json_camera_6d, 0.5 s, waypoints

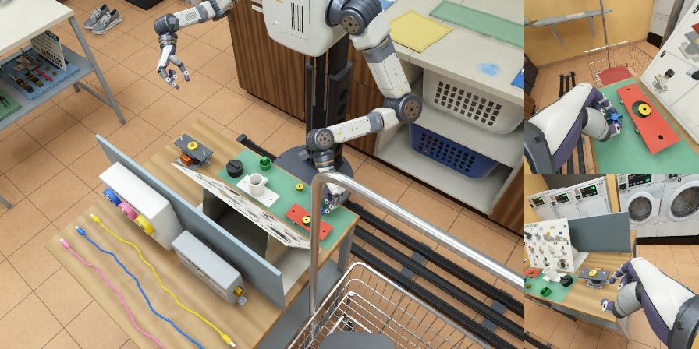R -294 -337 1498, 61 77 20, -65 63 -42, 21, tips 15 22 124, 15 72 125, 6 43 75, -10 40 67, -21 39 60. L 193 109 1324, -27 83 49, -72 -51 47, 11, tips 15 -26 124, 16 -61 125, 6 -43 74, -10 -40 66, -21 -39 60. Base. Camera 1146, -8 -60 -79
{"right": {"position": [-0.294, -0.337, 1.498], "rotation": [0.443, -0.127, -0.887, -0.655, 0.630, -0.417], "gripper": 0.021, "thumb": [0.015, 0.022, 0.124], "index": [0.015, 0.072, 0.125], "middle": [0.006, 0.043, 0.075], "ring": [-0.010, 0.040, 0.067], "little": [-0.021, 0.039, 0.060]}, "left": {"position": [0.193, 0.109, 1.324], "rotation": [-0.640, 0.223, -0.735, -0.719, -0.510, 0.471], "gripper": 0.011, "thumb": [0.015, -0.026, 0.124], "index": [0.016, -0.061, 0.125], "middle": [0.006, -0.043, 0.074], "ring": [-0.010, -0.040, 0.066], "little": [-0.021, -0.039, 0.060]}, "base": [0.000, 0.000, 0.000]}

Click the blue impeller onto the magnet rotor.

{"right": {"position": [-0.294, -0.337, 1.498], "rotation": [0.443, -0.127, -0.887, -0.655, 0.630, -0.417], "gripper": 0.022, "thumb": [0.015, 0.021, 0.124], "index": [0.015, 0.073, 0.125], "middle": [0.006, 0.044, 0.074], "ring": [-0.010, 0.040, 0.066], "little": [-0.021, 0.039, 0.060]}, "left": {"position": [0.193, 0.109, 1.324], "rotation": [-0.640, 0.223, -0.735, -0.719, -0.510, 0.471], "gripper": 0.007, "thumb": [0.015, -0.027, 0.124], "index": [0.017, -0.053, 0.126], "middle": [0.006, -0.044, 0.075], "ring": [-0.010, -0.040, 0.067], "little": [-0.021, -0.039, 0.060]}, "base": [0.000, 0.000, 0.000]}
